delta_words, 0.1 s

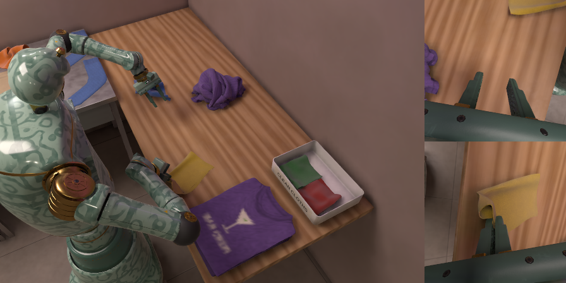R -213 1105 752, 30 86 42, 51 -52 68, 3. L -268 1032 1107, 44 85 -28, -80 23 -55, 40. Base. Camera 1984, -3 77 64, 100 3 0

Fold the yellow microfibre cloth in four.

R right 9 up 9 away 12 tipnear 7 ccw 1 tipleft 5 close 3 B500500500
